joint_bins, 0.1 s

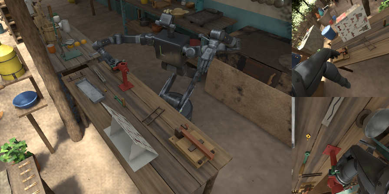R joints 90 68 -67 82 -57 100 -41, 494 -323 187, 20 92 -34, -47 -21 -86, 0, tips 21 44 80, 18 43 122, 6 44 75, -10 40 66, -22 39 60. L joints 41 114 7 101 114 -87 13, 353 454 397, 0 0 -100, -100 0 0, 96, tips 15 12 123, 21 -106 124, 4 -106 125, -13 -107 122, -28 -104 102. Torso joints 183. Base. Camera 1452 888 1171, -56 -49 -67, -62 78 -5

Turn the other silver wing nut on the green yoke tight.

130 128 130 130 129 130 132 0 128 128 128 129 128 129 128 128 128 128 128 128 128 128 128 128 128 128 128 128 128 128 255 128 128 128 128 128 128 128 128 128 128 128 128 128 128 128 128 128 128 128
